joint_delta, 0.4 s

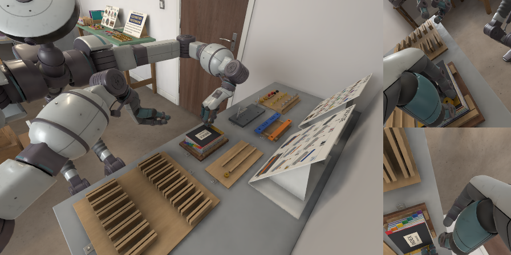R joints 117 20 -74 135 -111 72 81, 496 217 144, 59 74 -33, -55 7 -83, 4, tips 21 41 153, 24 76 154, 9 54 93. L joints 143 81 -106 106 128 -80 -78, 589 422 74, 2 0 -100, 14 99 1, 8, tips 21 -43 153, 33 -71 154, 8 -71 154. Torso joints 274. Base. Camera 948 -195 584, -47 63 -62, 77 64 6

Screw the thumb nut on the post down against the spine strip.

R501501499500501498500500t500500500i500500500m500500500 L495380481438501258125492t500484494i499510497m500506497 B500500500
